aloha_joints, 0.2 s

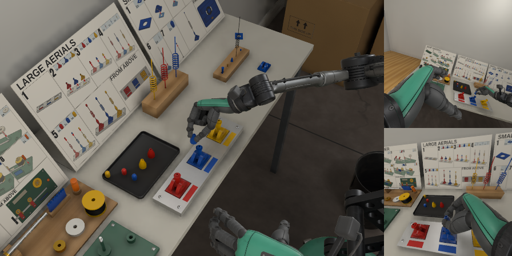R joints 30 39 -33 111 19 -58 89, 585 -135 113, 33 57 -75, 87 -50 0, 1, tips 15 35 124, 17 56 125, 7 44 63, -10 41 57, -22 41 52. L joints 9 40 37 137 85 -79 49, 408 246 371, 21 -80 -57, -98 -14 -17, 96, tips 15 12 123, 21 -106 124, 4 -106 125, -13 -107 122, -28 -104 102. Torso joints 236. Base. Camera 423 661 1081, 13 -64 -76, -98 -20 0
[0.163, 0.704, 0.651, 2.390, 1.480, -1.387, 0.855, 1.00, 0.015, 0.012, 0.123, 0.021, -0.106, 0.124, 0.004, -0.106, 0.125, -0.013, -0.107, 0.122, -0.028, -0.104, 0.102, 0.530, 0.688, -0.580, 1.930, 0.340, -1.011, 1.546, 0.01, 0.015, 0.035, 0.124, 0.017, 0.056, 0.125, 0.007, 0.044, 0.063, -0.010, 0.041, 0.057, -0.022, 0.041, 0.052, 0.236, 0.000, 0.000, 0.000]

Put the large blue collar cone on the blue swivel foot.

[0.163, 0.705, 0.650, 2.390, 1.478, -1.386, 0.856, 1.00, 0.015, 0.012, 0.123, 0.021, -0.106, 0.124, 0.004, -0.106, 0.125, -0.013, -0.107, 0.122, -0.028, -0.104, 0.102, 0.506, 0.700, -0.573, 1.985, 0.333, -1.035, 1.559, 0.00, 0.016, 0.047, 0.120, 0.018, 0.045, 0.121, 0.007, 0.045, 0.062, -0.010, 0.041, 0.057, -0.021, 0.041, 0.051, 0.236, 0.000, 0.000, 0.000]
